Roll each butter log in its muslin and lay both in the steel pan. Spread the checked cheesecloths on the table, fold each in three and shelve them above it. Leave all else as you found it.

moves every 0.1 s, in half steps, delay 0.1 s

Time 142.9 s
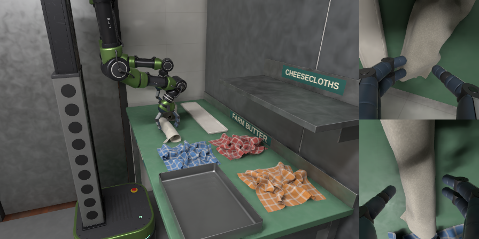C523 R483635555507600502595493531075t500453645i512545647m488545647e429549514 L477624632524595519407528477042t500530646i512471647m488471647e396549618

R496468499505500487500 L482506492494518499500t500504500i500496500
R489472496505500487500 L482506492494518501500t500506500i500494500m500494500
R482476494505500487500 L482506492492518502500t500503500i500496500m500496500
R471480490503500487500 L482506492492516502500t500506500i500493500m500493500
R465484489504500489500 L482508492492516502500t500504500i500496500m500496500
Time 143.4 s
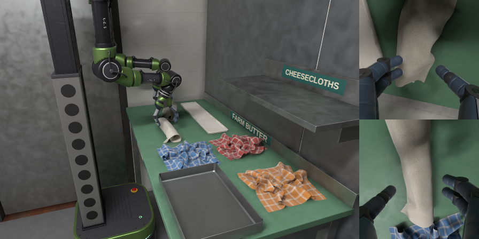C523 R481629555516599506594483531075t500453645i512545647m488545647e421549509 L474625631526596510404527488054t500536646i512465647m488465647e393549618

R462490488502500491500 L482510492494516501500t500506500i500494500m500494500
R462496488503500493500 L482510494494516501500i500497500
R462504488 L485512495494514501500t500504500i500496500m500496500
R460508486502500498500 L485514497496514501500t500504500i500496500m500496500
R458512487502500498500 L485516497496514501500i500496500
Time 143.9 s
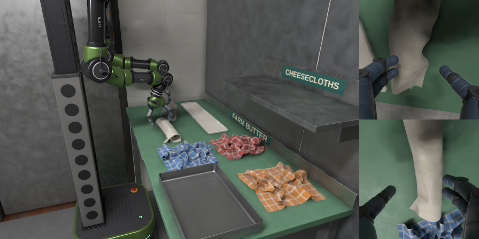C523 R473628552522597507592477531075t500453645i512545647m488545647e413547502 L470628629525597503403525497067t500543646i512458647m488458647e390549617

R458514485 L484518500497512503500t500503500i500497500m500497500
R460516486 L486516501498510502500
R469514489 L490512502498508500500
hold
R491504498
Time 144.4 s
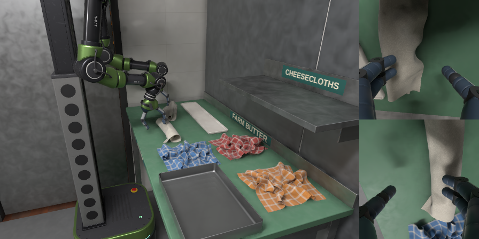C523 R466631550523597508592476530075t500453645i512545647m488545647e408546497 L468631629524597499403524505074t500546646i512455647m488455647e389549617

L498500498
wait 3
R502506500 L502506500
R506512501 L506512501
R509516504 L510516500
R511516504 L512514499
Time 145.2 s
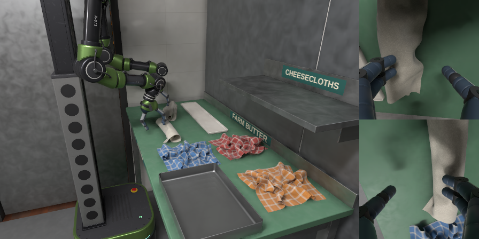C523 R466632550522597508592476530075t500453645i512545647m488545647e408546497 L468632629524597499403524505074t500546646i512455647m488455647e390549617

R513508505 L514508499
R515502505 L516502498
R518496506 L518502498
R518496506 L520500498
R520496506 L520500498
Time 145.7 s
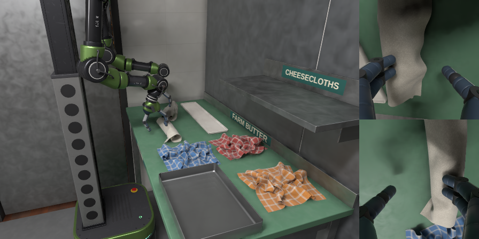C523 R469634551522597508592476530075t500453645i512545647m488545647e410547499 L472633629525597499403525505075t500546646i512454646m488454646e393549618

R520496506 L520498498
R520496506 L520498498
R518496506 L518498498m500501500
R518498506 L520496498
R518498506 L520496500
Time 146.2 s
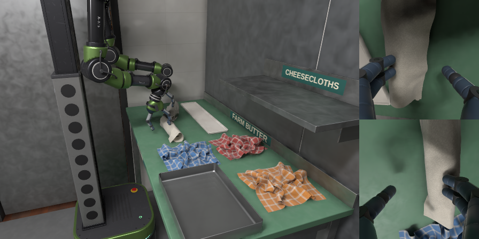C523 R473633552523597508592476530075t500453645i512546647m488546647e413547502 L476633629525597499403525505075t500546646i512454647m488454647e398549618

R520498506 L520498500
R520500506 L520498498
R518500506 L520498498
R518500506 L520500498
R518502506 L518500498
